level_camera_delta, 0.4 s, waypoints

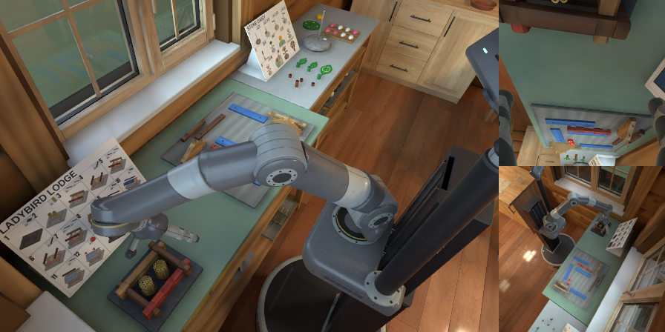R -210 873 510, 25 87 43, -88 2 47, 152, tips 0 -91 176, 30 111 168, 0 90 179, -30 115 165. Base. Camera 1025, 3 75 66, 100 -4 0

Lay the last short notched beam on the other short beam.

R501489658480459494500t500499500i500514489m500501500r500510493 B500500500
